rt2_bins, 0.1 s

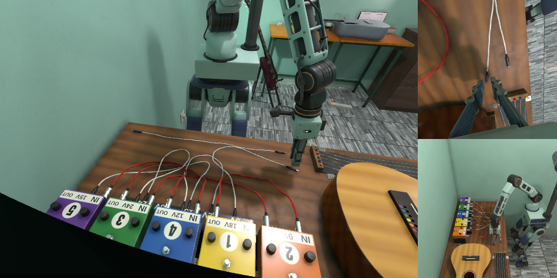R 456 278 61, 2 14 -99, -99 10 -1, 21. Base. Camera 908 25 545, -72 -6 -69, -9 100 1

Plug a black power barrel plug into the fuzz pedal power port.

0 128 128 125 128 128 117 216 128 128 128
